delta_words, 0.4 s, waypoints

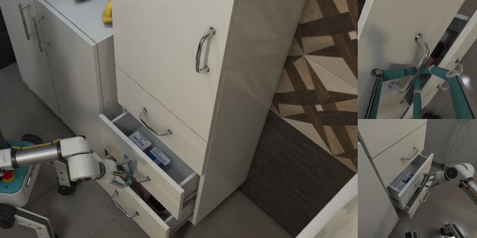R -94 1417 879, 46 78 43, -56 63 -54, 0, tips 0 -6 198, 3 1 199, -3 2 199. Camera 1680, 5 78 63, 100 -6 0

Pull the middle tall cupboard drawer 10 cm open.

R left 5 up 2 near 4 tipaway 0 open 1t500497497i498500495m502499494
